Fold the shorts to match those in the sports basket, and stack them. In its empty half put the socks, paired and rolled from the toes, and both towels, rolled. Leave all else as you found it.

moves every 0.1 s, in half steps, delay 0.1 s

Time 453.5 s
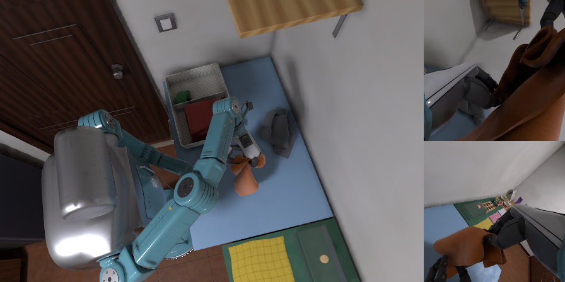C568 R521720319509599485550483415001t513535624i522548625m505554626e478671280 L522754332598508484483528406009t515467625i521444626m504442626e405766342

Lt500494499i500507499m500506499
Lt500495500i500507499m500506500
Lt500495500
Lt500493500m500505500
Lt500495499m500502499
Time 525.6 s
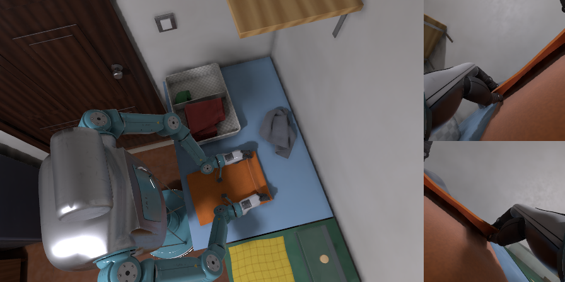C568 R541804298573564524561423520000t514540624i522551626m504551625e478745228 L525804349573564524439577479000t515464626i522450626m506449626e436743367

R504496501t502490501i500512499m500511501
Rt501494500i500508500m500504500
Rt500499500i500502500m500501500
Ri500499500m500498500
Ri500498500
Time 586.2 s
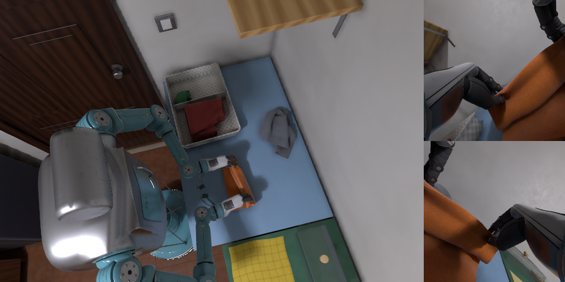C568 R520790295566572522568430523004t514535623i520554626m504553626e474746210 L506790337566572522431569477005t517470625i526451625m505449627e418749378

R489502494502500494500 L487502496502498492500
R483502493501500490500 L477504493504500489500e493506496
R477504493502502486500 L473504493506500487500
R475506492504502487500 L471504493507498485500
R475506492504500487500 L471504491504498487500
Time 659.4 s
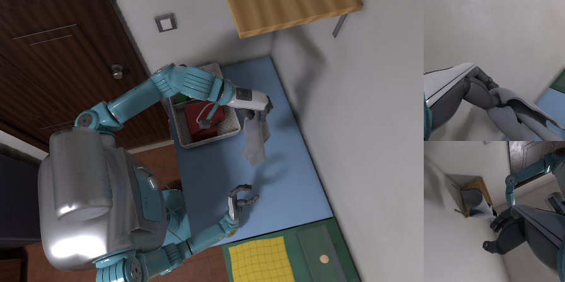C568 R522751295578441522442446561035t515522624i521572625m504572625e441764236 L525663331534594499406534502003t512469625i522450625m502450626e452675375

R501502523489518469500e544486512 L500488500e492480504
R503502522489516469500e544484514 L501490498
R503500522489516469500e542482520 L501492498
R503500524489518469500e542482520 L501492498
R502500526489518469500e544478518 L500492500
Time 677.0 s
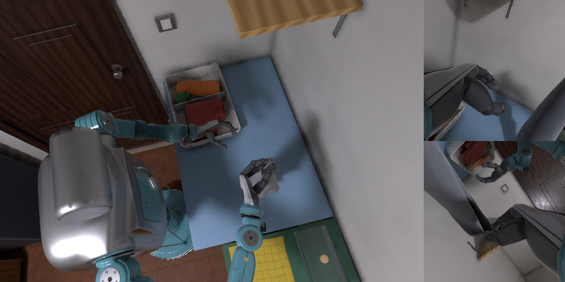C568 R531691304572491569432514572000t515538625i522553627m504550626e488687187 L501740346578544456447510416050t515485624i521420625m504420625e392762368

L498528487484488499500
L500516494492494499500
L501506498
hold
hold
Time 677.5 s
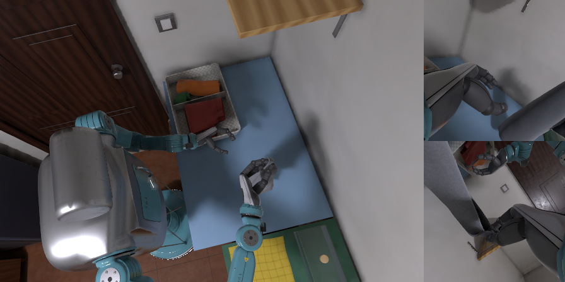C568 R531691305572491569432514572000t515538625i522553627m504550626e488687187 L501746343583537458455500411050t515485624i521420625m504420625e388765357

hold
hold
hold
hold
hold
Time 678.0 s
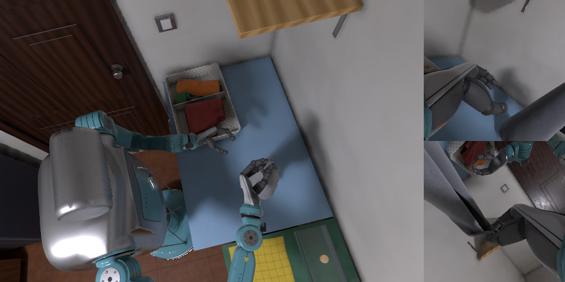C568 R531691304572491569432514572000t515538625i522553627m504550626e488687187 L501746343583537458455500411050t515485624i521420625m504420625e388765357

hold
hold
hold
hold
hold
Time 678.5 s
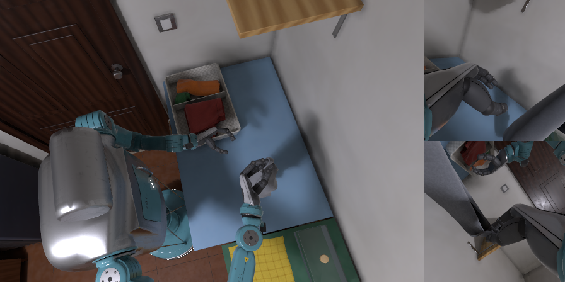C568 R531691304572491569432514572000t515538625i522553627m504550626e488687187 L501746343583537458455500411050t515485624i521420625m504420625e388765357

hold
hold
hold
hold
hold
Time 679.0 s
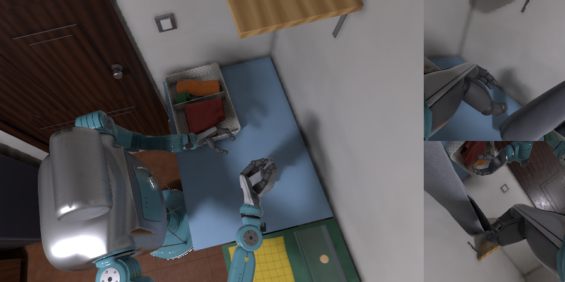C568 R531691304572491569432514572000t515538625i522553627m504550626e488687187 L501746343583537458455500411050t515485624i521420625m504420625e388765357

hold
hold
hold
hold
hold
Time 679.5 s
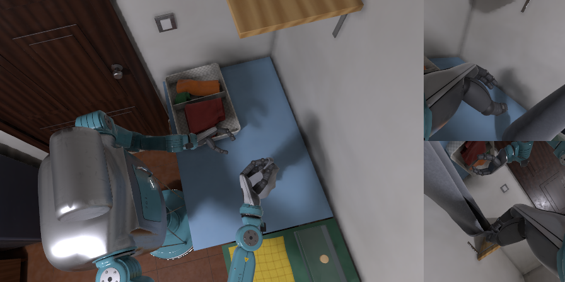C568 R531691304572491569432514572000t515538625i522553627m504550626e488687187 L501746343583537458455500411050t515485624i521420625m504420625e388765357

hold
hold
hold
hold
hold
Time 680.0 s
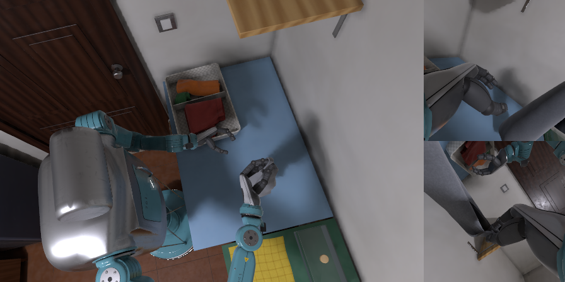C568 R531691304572491569432514572000t515538625i522553627m504550626e488687187 L501746343583537458455500411050t515485624i521420625m504420625e388765357

hold
hold
hold
hold
hold
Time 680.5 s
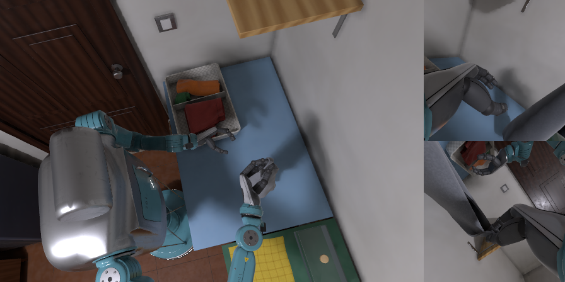C568 R531691304572491569432514572000t515538625i522553627m504550626e488687187 L501746343583537458455500411050t515485624i521420625m504420625e388765357

hold
hold
hold
hold
hold
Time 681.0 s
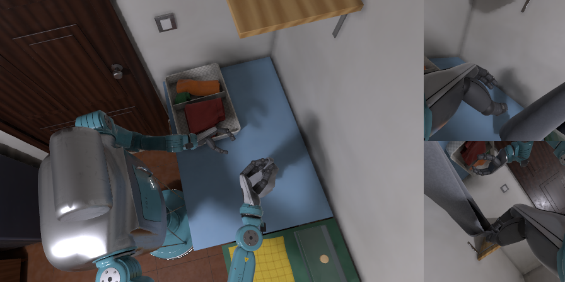C568 R531691304572491569432514572000t515538625i522553627m504550626e488687187 L501746343583537458455500411050t515485624i521420625m504420625e388765357

hold
hold
hold
hold
hold
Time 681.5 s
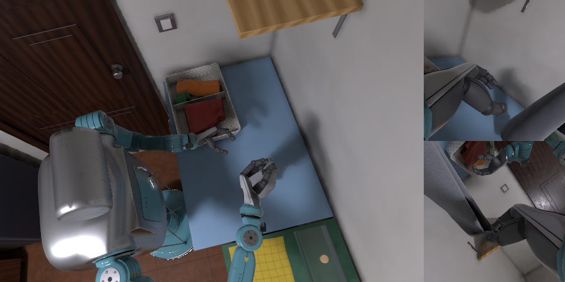C568 R531691304572491569432514572000t515538625i522553627m504550626e488687187 L501746343583537458455500411050t515485624i521420625m504420625e388765357

hold
hold
hold
hold
hold
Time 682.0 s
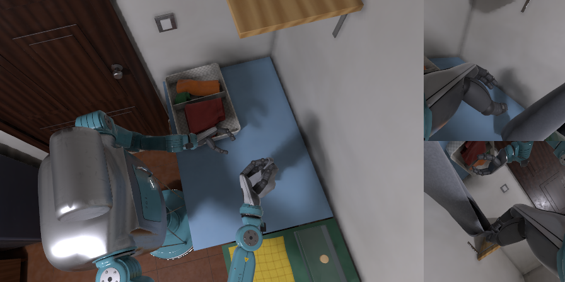C568 R531691304572491569432514572000t515538625i522553627m504550626e488687187 L501746343583537458455500411050t515485624i521420625m504420625e388765357

hold
hold
hold
hold
hold
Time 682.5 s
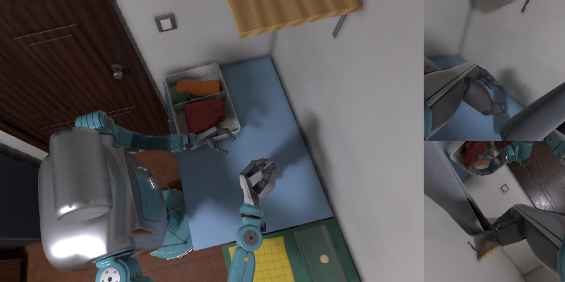C568 R531691304572491569432514572000t515538625i522553627m504550626e488687187 L501746343583537458455500411050t515485624i521420625m504420625e388765357

hold
hold
hold
hold
hold
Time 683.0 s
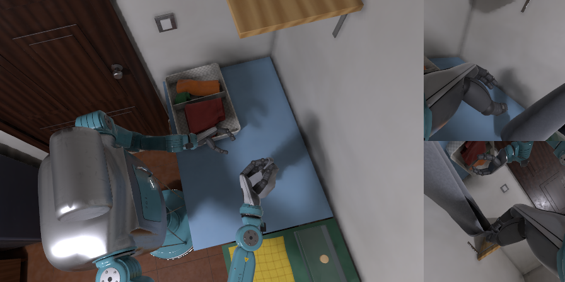C568 R531691304572491569432514572000t515538625i522553627m504550626e488687187 L501746343583537458455500411050t515485624i521420625m504420625e388765357

hold
hold
hold
hold
hold
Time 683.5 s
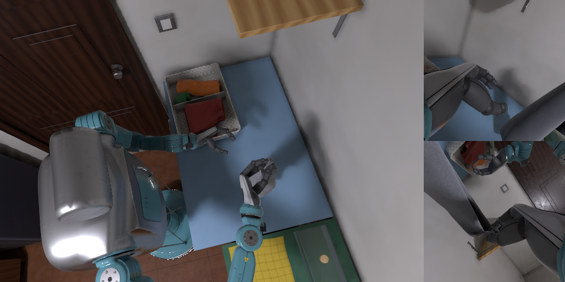C568 R531691304572491569432514572000t515538625i522553627m504550626e488687187 L501746343583537458455500411050t515485624i521420625m504420625e388765357

hold
hold
hold
hold
hold
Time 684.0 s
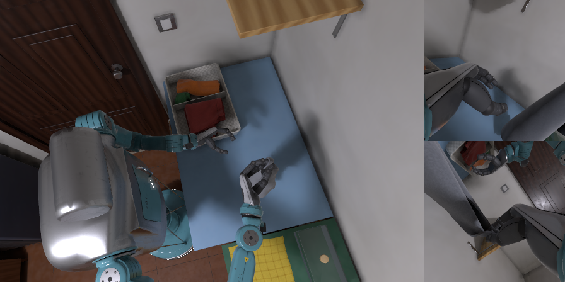C568 R531691304572491569432514572000t515538625i522553627m504550626e488687187 L501746343583537458455500411050t515485624i521420625m504420625e388765357

hold
hold
hold
hold
hold
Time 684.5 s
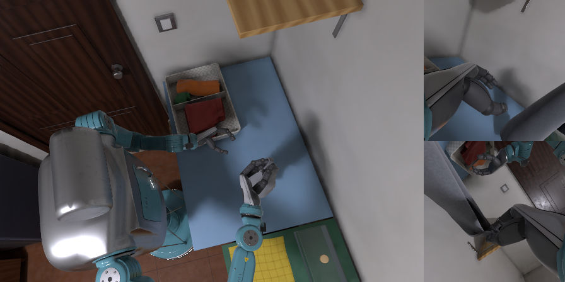C568 R531691304572491569432514572000t515538625i522553627m504550626e488687187 L501746343583537458455500411050t515485624i521420625m504420625e388765357

hold
hold
hold
hold
hold
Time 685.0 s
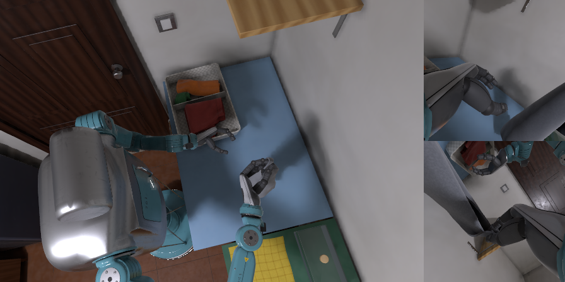C568 R531691304572491569432514572000t515538625i522553627m504550626e488687187 L501746343583537458455500411050t515485624i521420625m504420625e388765357

hold
hold
hold
hold
hold
hold
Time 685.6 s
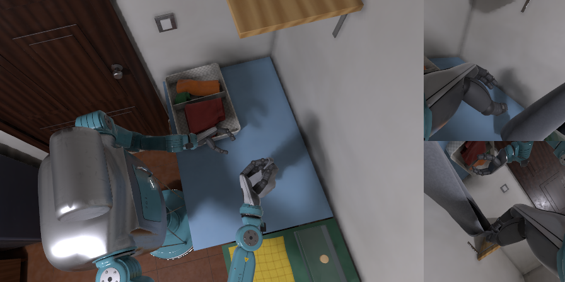C568 R531691304572491569432514572000t515538625i522553627m504550626e488687187 L501746343583537458455500411050t515485624i521420625m504420625e388765357

hold
R500498500497498503500
R498496499494496504500 L502498501500502500500
R498494499491492508500 L503498503500504500500
R497494501488490511500 L504498506498506499500
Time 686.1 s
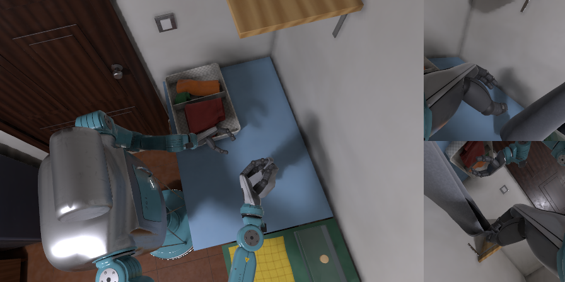C568 R530691304570494571430514570000t515538625i522553627m504550626e488684187 L501746343582537457454500411050t515485624i521420625m504420625e388765357

R497492501488488511500 L504498506498506499500
R498492499488488511500 L504496506500506500500
R498492499488488511500 L505496504500506500500
R497492501486488510500 L505498504500506500500
R500492500486490510500 L505498504499506497500
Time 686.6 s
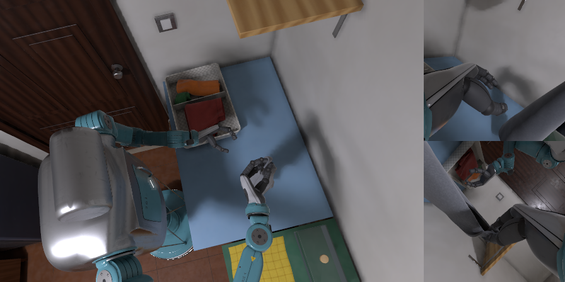C568 R529690305561510578421514560000t515538625i522553627m504550626e487669191 L502745344580537452449500414050t515485624i521420625m504420625e390764363

R498492499486490512500 L504496506499506497500
R498492499487488513500 L503496505500506500500
R497492501488488511500 L503496503500506500500e505492523
R499492502488488511500 L505498504500506500500e505492523
R499492502488488511500 L505498504e504492520
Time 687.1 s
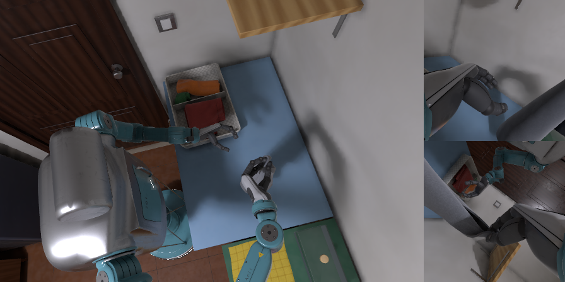C568 R529688305552524582415513551000t515538625i522553626m504550626e486662195 L503744345578536448445500417050t515485624i521420625m504420625e390762367

R497492501488488511500 L504498506500504500500e503494518
R497492501486490510500 L505498504498506499500
R499492502486490510500 L505498504498506499500
R499492502488488511500 L504496506501506498500
R499494502488488511500 L504496506501506498500
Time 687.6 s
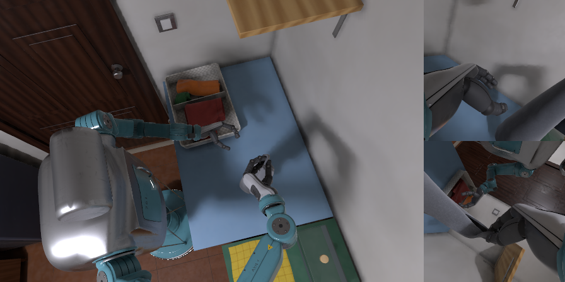C568 R528687305541538583409509540000t515538625i522553626m504550626e487657202 L504744346575535444441499419050t515485624i521420625m504420625e391761372

R499494502488488511500e508498528 L505496504500506500500
R499492502488488511500 L503498503500506500500
R499494502488490511500 L503498503500506500500
R497492501488490511500 L504498506498506499500
R497492501488488511500 L504496506498506499500
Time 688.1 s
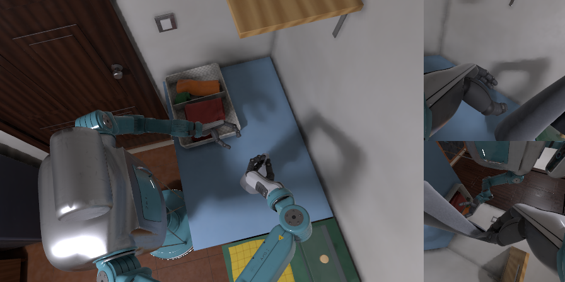C568 R527685305526552581404503529000t514538625i522553626m504550626e489655212 L505743347572535440436500423050t515485624i521420625m504420625e392758377

R499494502491490510500 L503498503
R499496502492494506500 L504498501500504500500
hold
hold
hold
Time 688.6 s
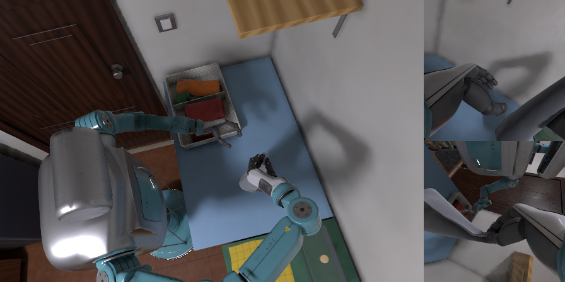C568 R526685306520558579403500524000t514538625i522553626m504550626e490655217 L506742347570534438434499425050t515485624i521420625m504420625e393757379

hold
hold
hold
R500500500
hold
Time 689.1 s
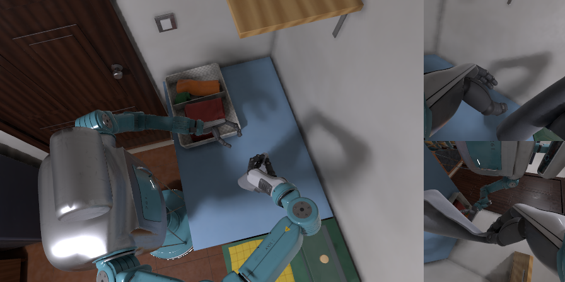C568 R526685306520558579403501524000t514538625i522553626m504550626e490655217 L506742347570534438434499425050t515485624i521420625m504420625e393757379

hold
hold
hold
hold
hold
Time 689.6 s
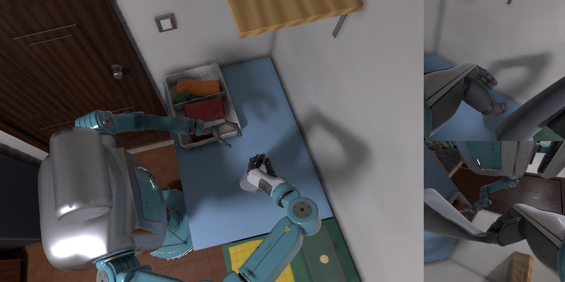C568 R526685306520558579403501524000t514538625i522553626m504550626e490655217 L506743347570534438434499425050t515485624i521420625m504420625e393757379

hold
hold
hold
hold
hold
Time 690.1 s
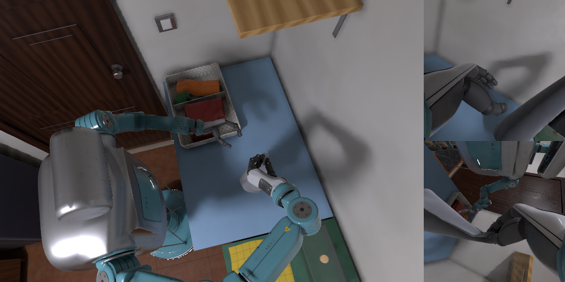C568 R526685306520558579403501524000t514538625i522553626m504550626e490655217 L506742347570534438434499425050t515485624i521420625m504420625e393757379

hold
hold
hold
hold
hold
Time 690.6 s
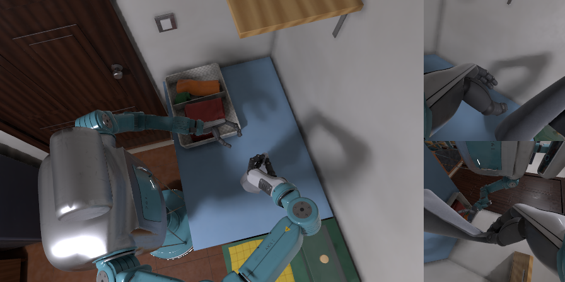C568 R526685306520558579403501524000t514538625i522553626m504550626e490655217 L506742347570534438434499425050t515485624i521420625m504420625e393757379

hold
hold
hold
hold
hold
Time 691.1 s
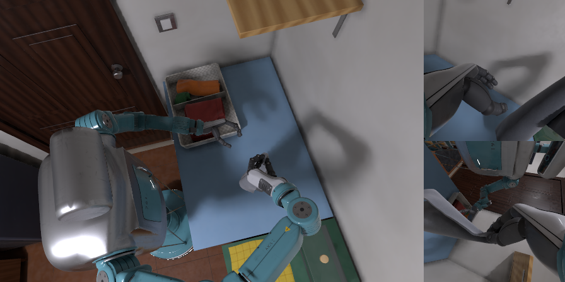C568 R526685306520558579403501524000t514538625i522553626m504550626e490655217 L506742347570534438434499425050t515485624i521420625m504420625e393757379

hold
hold
hold
hold
hold
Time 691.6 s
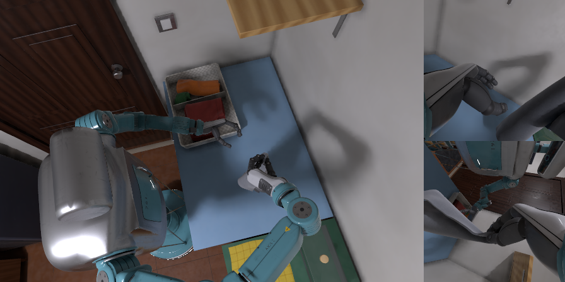C568 R526685306520558579403501524000t514538625i522553626m504550626e490655217 L506742347570534438434499425050t515485624i521420625m504420625e393757379

hold
hold
hold
hold
hold
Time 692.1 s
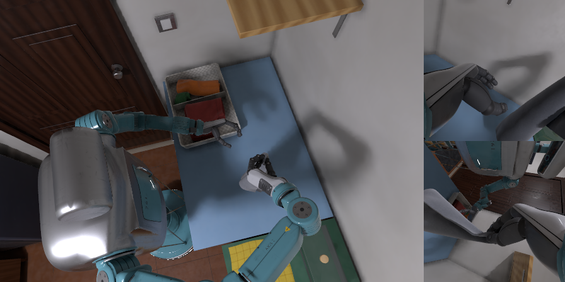C568 R526685306520558579403501524000t514538625i522553626m504550626e490655217 L506742347570534438434499425050t515485624i521420625m504420625e393757379

hold
hold
hold
hold
hold
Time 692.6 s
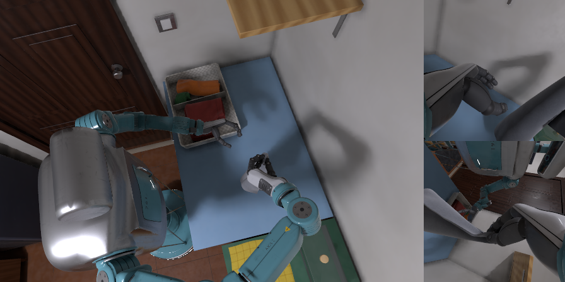C568 R526685306520558579403501524000t514538625i522553626m504550626e490655217 L506742347570534438434499425050t515485624i521420625m504420625e393757379

hold
hold
hold
hold
hold
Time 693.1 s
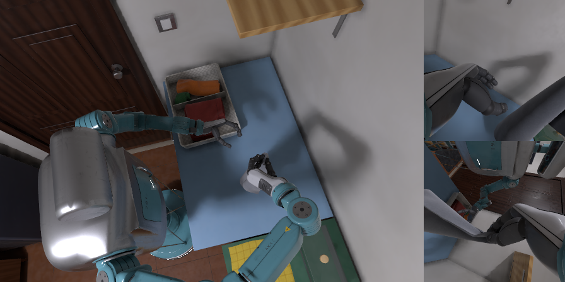C568 R526685306520558579403501524000t514538625i522553626m504550626e490655217 L506742347570534438434499425050t515485624i521420625m504420625e393757379

hold
hold
hold
hold
hold
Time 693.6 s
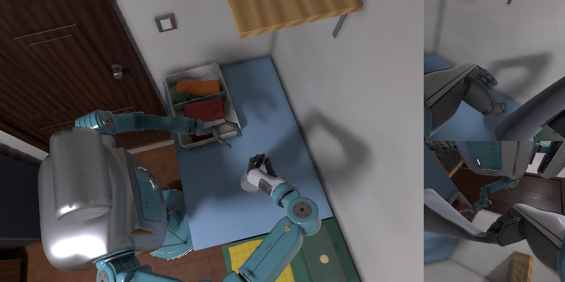C568 R526685306520558579403501524000t514538625i522553626m504550626e490655217 L506742347570534438434499425050t515485624i521420625m504420625e393757379

hold
hold
hold
hold
hold
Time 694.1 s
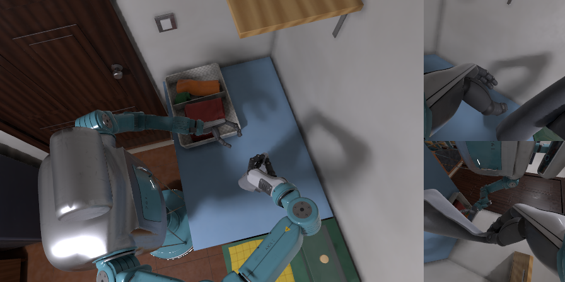C568 R526685306520558579403501524000t514538625i522553626m504550626e490655217 L506742347570534438434499425050t515485624i521420625m504420625e393757379

hold
hold
hold
hold
hold
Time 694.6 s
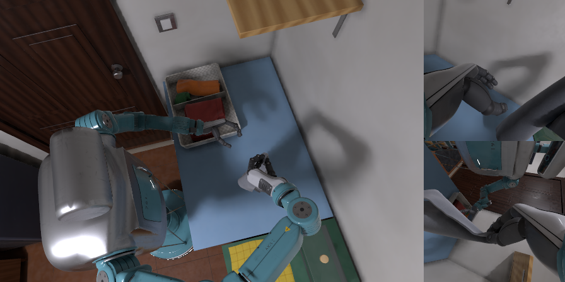C568 R526685306520558579403501524000t514538625i522553626m504550626e490655217 L506742347570534438434499425050t515485624i521420625m504420625e393757379

hold
hold
hold
hold
hold
